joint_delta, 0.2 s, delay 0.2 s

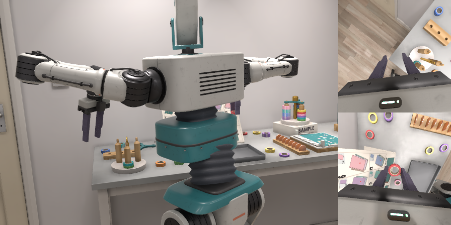R joints 84 98 -79 101 -89 94 -61, 330 -557 176, 1 -1 -100, -90 43 -1, 45. L joints 111 48 -108 121 -94 80 -90, 440 206 182, 24 7 -97, 31 -95 1, 56. Torso joints 380. Base. Camera -773 776 509, 76 -62 -19, -63 -77 -5

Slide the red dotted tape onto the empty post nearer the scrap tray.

R484436527626518512712485 L463545474464468480472500 B500500500
